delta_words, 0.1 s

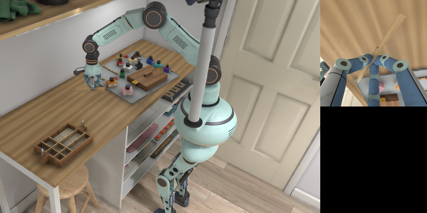R -235 982 1399, 3 100 0, -15 1 99, 0, tips 0 -10 147, 5 4 146, -6 5 146. Base. Camera 1115, 8 60 79, 99 -13 0

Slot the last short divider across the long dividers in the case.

R left 11 near 66 cw 8 open 10t500517490i482487486m519488486 B500500500
